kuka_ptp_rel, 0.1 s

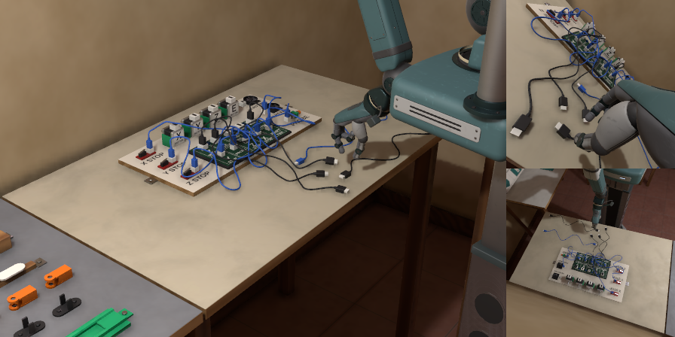R joints -4 60 145 -63 -6, 367 31 63, 2 -6 -100, 99 15 1, 13, tips 16 27 124, 15 67 125, 7 43 74. Torso joints 836. Base. Camera -654 1175 867, 67 -56 -49, -64 -76 -1

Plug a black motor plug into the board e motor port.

PTP_REL {A1 0.09, A2 0.10, A3 0.11, A4 -0.22, A5 -0.08}
GRIP(13.3)
